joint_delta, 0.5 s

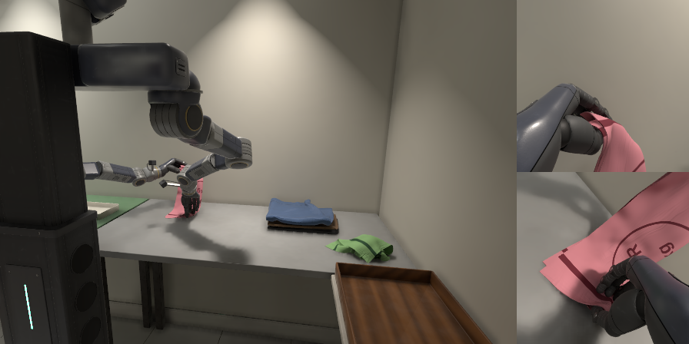R joints 17 65 -107 66 36 -40 61, 582 -18 794, 1 1 -100, 95 31 1, 20, tips 16 34 122, 21 67 124, 4 70 124, -13 68 122, -28 69 109. L joints 19 51 -66 36 4 33 84, 729 35 966, 40 -84 -37, -77 -8 -64, 0, tips 19 -48 120, 22 -60 126, 4 -48 122, -13 -49 122, -27 -51 110. Torso joints 623. Base. Camera -603 -515 1259, 97 14 -21, 15 -99 2

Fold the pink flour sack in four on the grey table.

R500496497498502500498480t501511497i500490498m500493499r500495500l500494500 L501500499501500499500500t501477487i497524490m501504498r500500500l500499500 B500500500
